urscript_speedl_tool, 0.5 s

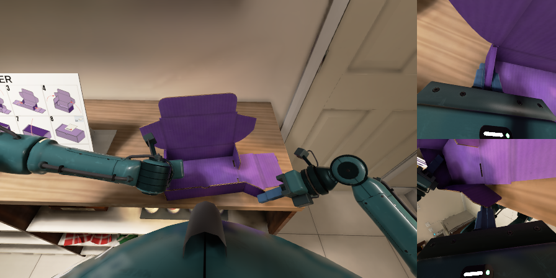R 147 483 223, -72 70 1, 69 70 19, 0. L -130 497 333, -9 78 62, 99 1 12, 9. Base. Head -1 48. Camera 526, 0 74 67, 100 0 0

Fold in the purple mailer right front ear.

speedl(in_tool([0.106, 0.031, 0.010, -0.09, -0.10, 0.10]), a=5) # right
rq_move(255) # right
speedl(in_tool([0.000, 0.000, 0.000, 0.00, 0.00, 0.00]), a=5) # left
rq_move(255) # left
set_base([0.000, 0.000, 0.000])
set_head([0.00, 0.00])
